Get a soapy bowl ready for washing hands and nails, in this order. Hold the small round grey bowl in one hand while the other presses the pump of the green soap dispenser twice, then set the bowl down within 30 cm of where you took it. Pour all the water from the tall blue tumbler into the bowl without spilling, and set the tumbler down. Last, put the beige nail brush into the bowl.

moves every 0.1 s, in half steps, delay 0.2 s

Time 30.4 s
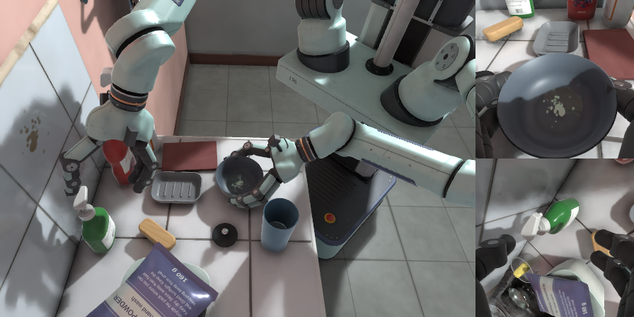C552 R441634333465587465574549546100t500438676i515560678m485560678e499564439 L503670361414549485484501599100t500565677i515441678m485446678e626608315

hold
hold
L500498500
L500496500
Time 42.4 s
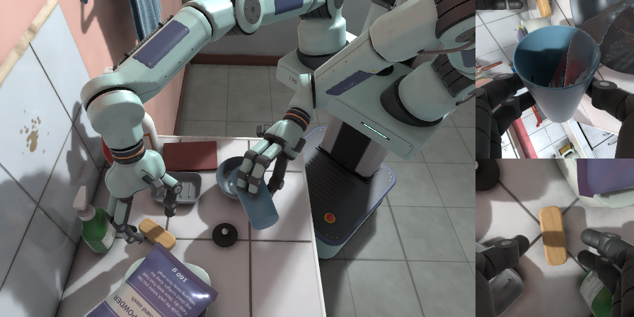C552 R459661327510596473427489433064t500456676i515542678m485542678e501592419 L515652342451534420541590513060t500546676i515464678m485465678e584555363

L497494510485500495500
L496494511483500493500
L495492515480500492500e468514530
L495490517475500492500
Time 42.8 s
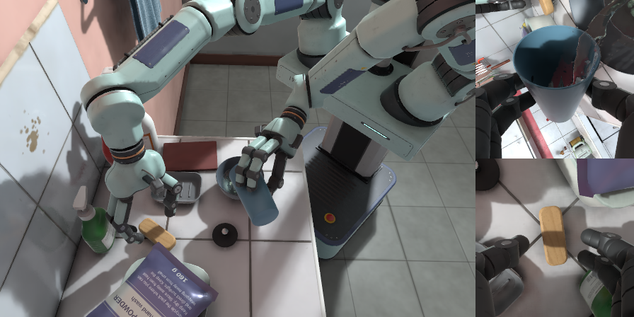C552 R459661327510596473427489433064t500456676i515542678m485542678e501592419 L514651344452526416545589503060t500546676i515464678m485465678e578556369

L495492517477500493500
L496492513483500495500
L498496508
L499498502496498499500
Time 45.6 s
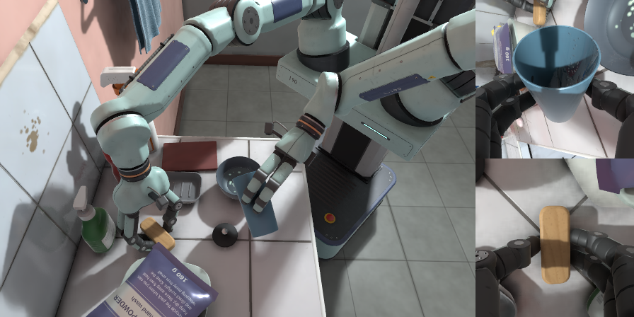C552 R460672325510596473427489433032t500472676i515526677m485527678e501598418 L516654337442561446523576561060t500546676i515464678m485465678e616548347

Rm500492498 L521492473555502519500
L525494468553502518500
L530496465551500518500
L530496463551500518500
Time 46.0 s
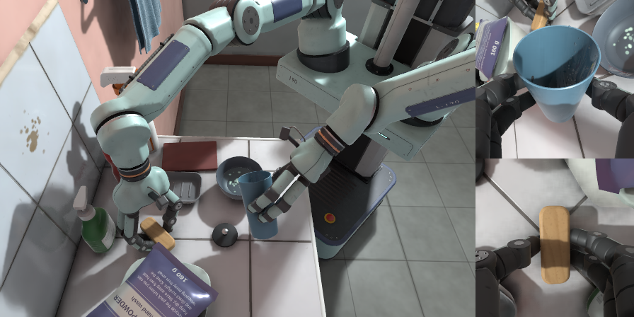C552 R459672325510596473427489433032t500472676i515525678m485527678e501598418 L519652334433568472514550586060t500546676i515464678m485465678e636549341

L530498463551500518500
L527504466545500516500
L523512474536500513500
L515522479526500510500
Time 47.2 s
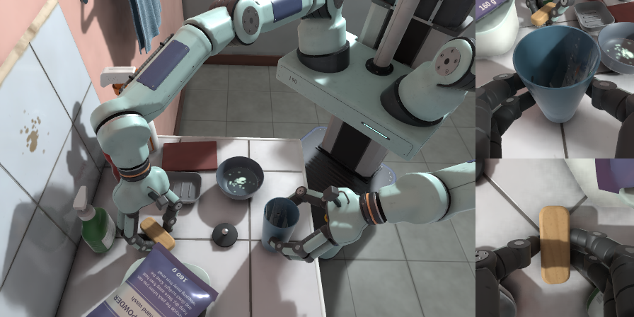C552 R459672325510596473427489433032t500472676i515525678m485527678e501598418 L529660324420559506509502600060t500546676i515464678m485465678e657568328

hold
hold
L499500502
hold
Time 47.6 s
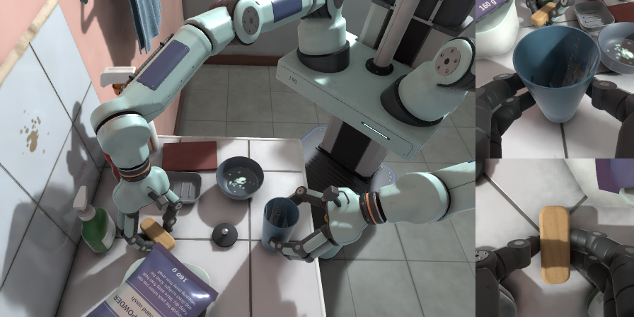C552 R459672325510596473427489433032t500472676i515525678m485527678e501598418 L529660324420559506509502600060t500546676i515464678m485465678e657568328

hold
L500498500
hold
R501496503 Lt500494499i500505499m500505499
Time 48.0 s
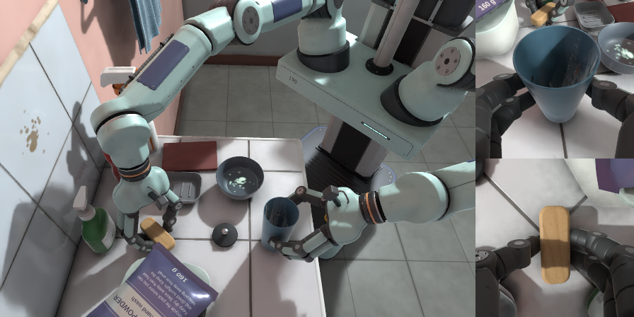C552 R459672325510596473427489433032t500472676i515525678m485527678e501598418 L529660324420559506509502600060t500546676i515464678m485465678e657568328

R505484504 Lt500499500i500501500m500501500
R510468509e494462519 L502498501t500501500i500499500m500499500
R520450517e493436529
R529444528502500501500e496416539 Lt500501500i500499500m500499500
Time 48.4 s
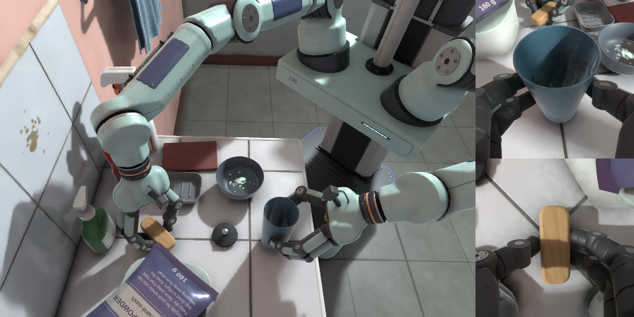C552 R460670325510596473427489433032t500472676i515525678m485527678e500593420 L529660324420559506509502600061t500548676i515464678m485464678e657567328

R539450535503498503500 Li500499500m500499500
R546462541 Lt500504500i500495500m500495500
R550468547503496503500 L503498499t500508500i500489500m500489500
R557466553503496503500 L504496499t500510500i500486500m500485500
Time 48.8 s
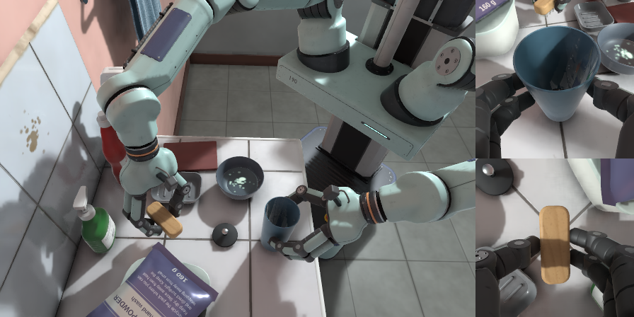C552 R467660331508596474427488432032t500472676i515525678m485527678e500575429 L529659324420559506509502600064t500549676i515462678m485463678e657567328

R566466558505496504500 L506494500t500510500i500486500m500485500
R572468564505496504500 L508494500t500506500
R580472566507494504500 L513488500t500502500
R587478564509492505500 L528476498t500499500
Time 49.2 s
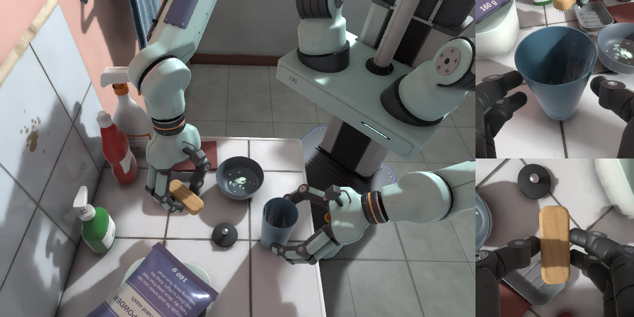C552 R479653343506597476430487430032t500472676i515525678m485527678e504557441 L530659324420559506509502600091t500560677i515447678m485447678e658566329

R591488557510492507500 L544464495t500498500
R588498546510492507500 L552458495t500497500
R579504535508492507500 L556454494e529438557
R556506521507494504500 L562448494e529432568
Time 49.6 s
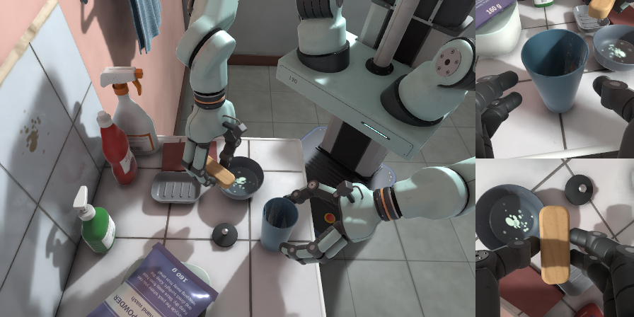C552 R496649356502598481434487426032t500472676i515525678m485527678e514543449 L536653323420559506509502600094t500560677i515444678m485444678e664559335

R534504513505496504500 L567440493e531432575
R515502505 L566442495e528440573
R506500502 L558450495e519450567
L541466496
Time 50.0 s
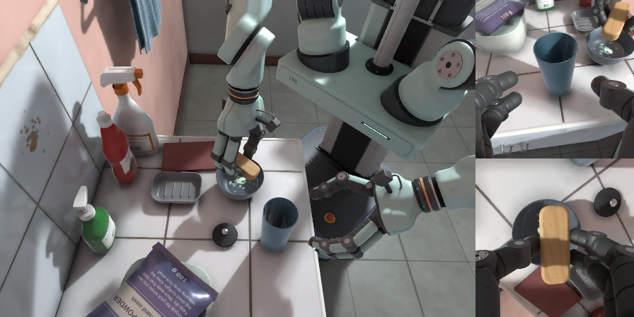C552 R507650361499599485437487423032t500472676i515525678m485527678e518540449 L550642322420559506508502600092t500559677i515444678m485444678e670545350

L524480497
L511492499
hold
hold
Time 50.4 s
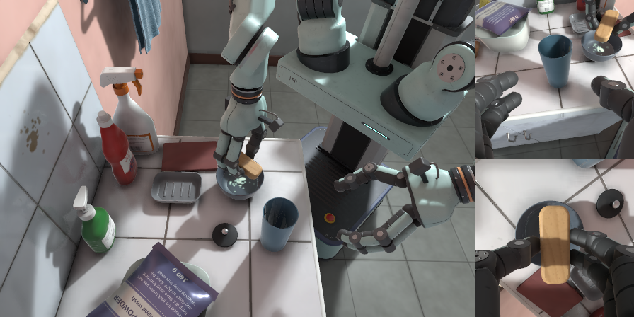C552 R507650361499599485437488423032t500472676i515525678m485527678e518541449 L558635322420559506509502600092t500558677i515444678m485444678e671539358

R500500500
hold
hold
R500514500499504497500
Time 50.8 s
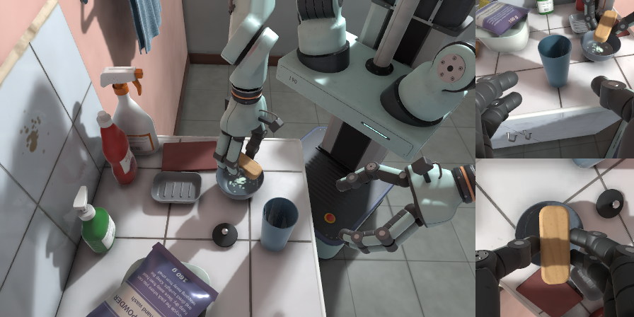C552 R507651361499599485437488423032t500472676i515525678m485527678e518541449 L558635322420559506509502600092t500558677i515444678m485444678e671539358

R500530500497508495500
R499544502497512495500
R499546502497512495500
R501540503497508495500 L500498500
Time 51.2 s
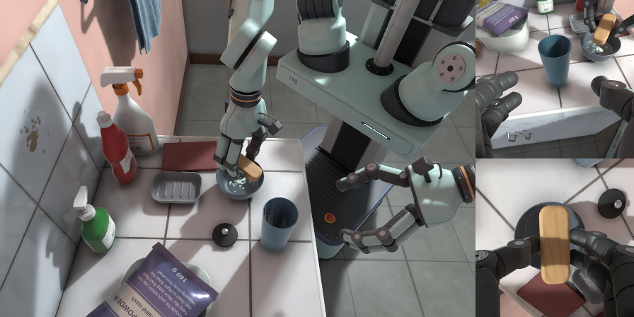C552 R507655361500599484434489426032t500472676i515525678m485527678e517542448 L558635322420559506509502600092t500558677i515444678m485444678e671539358

R499534502
R500528500
R500522500
R500512500
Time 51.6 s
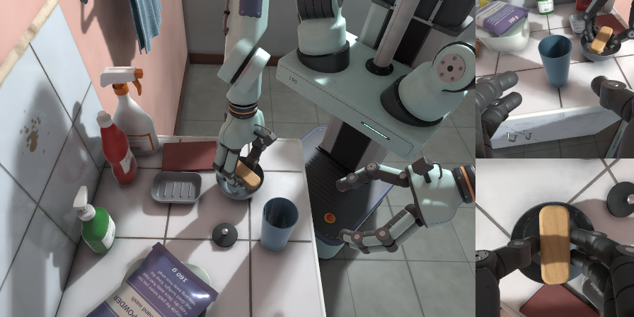C552 R507662361502599483430489429032t500472676i515525678m485527678e515544446 L558635322420559506509502600092t500558677i515444678m485444678e671539358

hold
hold
R500500500
hold
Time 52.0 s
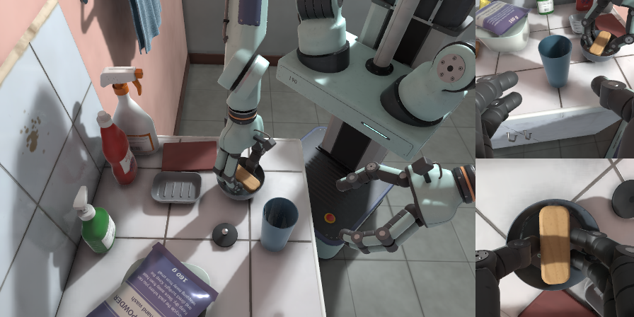C552 R507665361502599483430489429032t500472676i515525678m485527678e515546445 L558635322420559506509502600092t500558677i515444678m485444678e671539358

hold
hold
hold
hold
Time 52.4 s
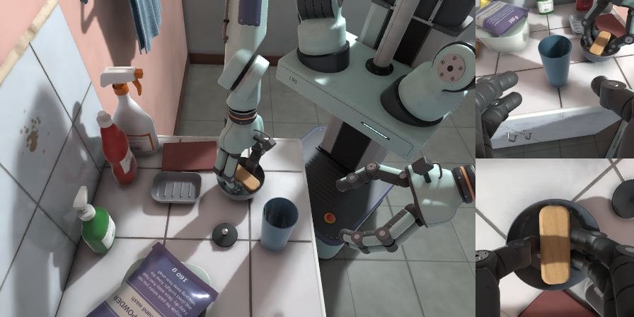C552 R507665361502599483430489429032t500472676i515525678m485527678e515546445 L558635322420559506509502600092t500558677i515444678m485444678e671539358

R500498500t500505499i500497499m500496499
R500496500t500501500i500499500m500499500
Rt500499500i500501500m500501500
hold
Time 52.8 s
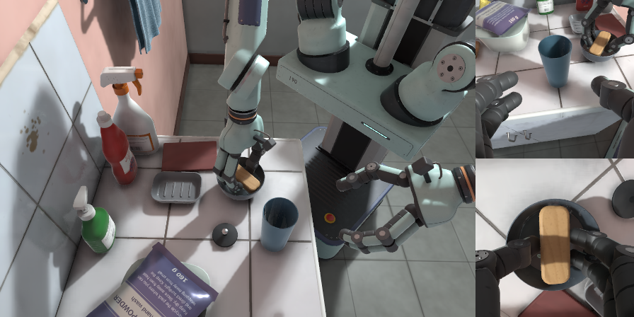C552 R507665361502599483430489429032t500472676i515525678m485527678e515546445 L558635322420559506509502600092t500558677i515444678m485444678e671539358

Rt500499500i500501500m500501500
R500498500i500501500m500501500
R500494500t500495500i500505500m500505500
R500492500t500494500i500507500m500506500
